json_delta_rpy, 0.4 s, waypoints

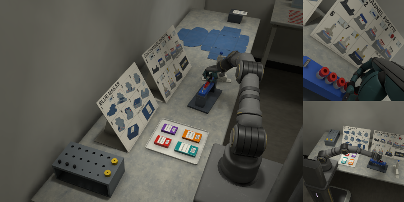R 309 -542 119, 4 -3 -100, 93 -36 5, 3, tips 15 28 90, 16 48 92, 5 38 53. Base. Camera 104 736 991, 30 -72 -63, -92 -40 2

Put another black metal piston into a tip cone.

{"arm": {"position": {"x": 0.4, "y": -0.3, "z": -1.4}, "rotation": {"roll": 0.0, "pitch": 0.0, "yaw": 0.5}, "grip": 0.09, "thumb": {"thumb_x": -0.2, "thumb_y": -3.8, "thumb_z": -0.6}, "index": {"index_x": -0.2, "index_y": 3.5, "index_z": 0.2}, "middle": {"middle_x": 0.0, "middle_y": 0.1, "middle_z": 0.0}}}
